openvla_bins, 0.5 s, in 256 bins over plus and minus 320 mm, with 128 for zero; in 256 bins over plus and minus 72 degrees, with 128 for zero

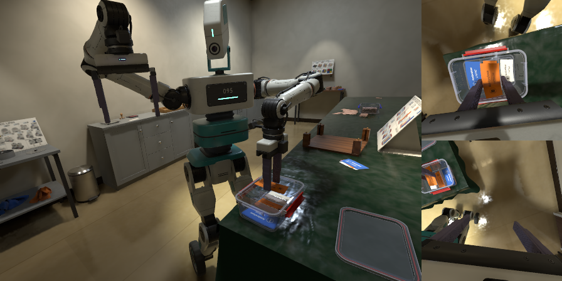R -229 -74 581, 7 95 30, -93 18 -33, 128. L 213 148 684, 7 95 30, 69 -26 67, 54. Base. Camera 464, -8 -95 -30

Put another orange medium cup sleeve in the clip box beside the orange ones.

128 128 128 128 128 128 255 129 150 135 128 129 128 100 128 128 128
